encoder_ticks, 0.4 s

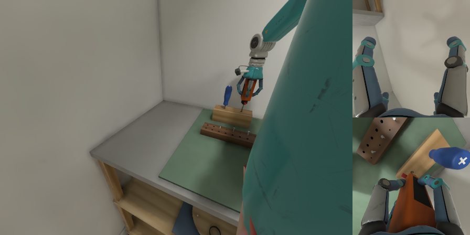R joints 25 106 -81 69 -45 49 -143, 201 -774 181, 2 -2 -100, 13 -99 2, 36, tips 0 -23 122, 27 0 123, 0 26 123, -23 0 122. L joints 8 83 -56 108 52 42 -41, 400 351 233, 74 -67 -2, 49 57 -66, 126, tips 0 86 115, 86 0 115, 0 -86 115, -86 0 115. Torso joints 621. Base. Head -55 30. Camera 128 -75 400, 50 -71 -50, -82 -58 0
2338,3255,1128,2837,1535,2601,419,36,0,-23,122,27,0,123,0,26,123,-23,0,122,2134,2995,1411,3274,2636,2526,1585,126,0,86,115,86,0,115,0,-86,115,-86,0,115,621,0,0,2048,1424,2388

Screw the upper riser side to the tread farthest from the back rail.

2360,3339,1164,2879,1520,2673,435,21,0,14,93,-22,0,77,0,-22,76,23,0,76,2134,2995,1411,3273,2636,2527,1585,126,0,86,115,85,0,115,0,-86,115,-86,0,115,621,0,0,2048,1425,2388
